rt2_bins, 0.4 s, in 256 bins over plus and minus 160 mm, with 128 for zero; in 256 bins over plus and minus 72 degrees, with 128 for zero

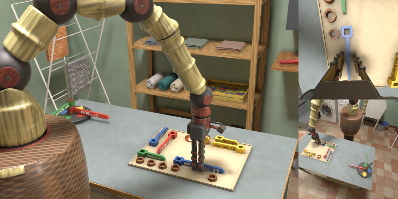R 387 -508 851, 0 0 -100, 96 -28 -1, 31. Base. Camera -784 -541 1619, 90 17 -39, 17 -99 -4

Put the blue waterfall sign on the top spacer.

0 128 128 128 128 128 128 255 128 128 128
